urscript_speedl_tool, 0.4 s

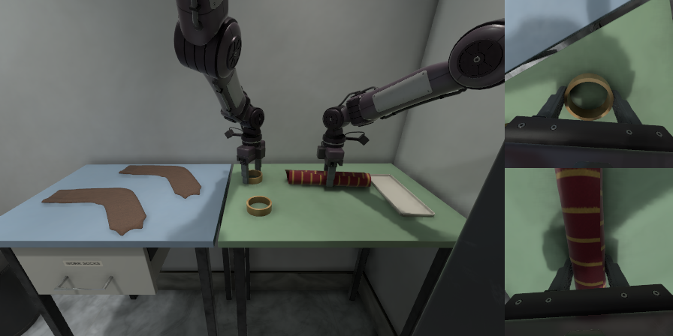R 254 358 682, 0 100 0, -11 0 -99, 47. L -5 364 720, 0 100 0, 54 0 84, 70. Base. Camera 379, 0 42 91, 100 1 0

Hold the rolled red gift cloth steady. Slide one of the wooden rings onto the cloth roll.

speedl(in_tool([-0.001, -0.003, -0.076, 0.00, 0.00, -0.04]), a=5) # right
rq_move(168) # right
speedl(in_tool([-0.011, -0.003, -0.098, -0.11, -0.06, 0.02]), a=5) # left
rq_move(104) # left
set_base([0.000, 0.000, 0.000])
